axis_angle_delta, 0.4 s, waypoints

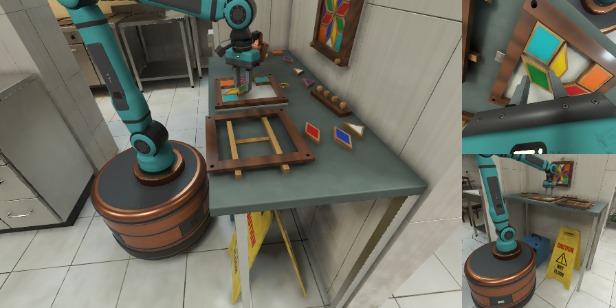R 496 -150 912, 0 0 -100, -68 74 0, 39. Camera 396 -921 1232, 4 78 -63, 99 -10 -6

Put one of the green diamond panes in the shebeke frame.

position: 0.0 0.0 -1.2; gripper: 2.9
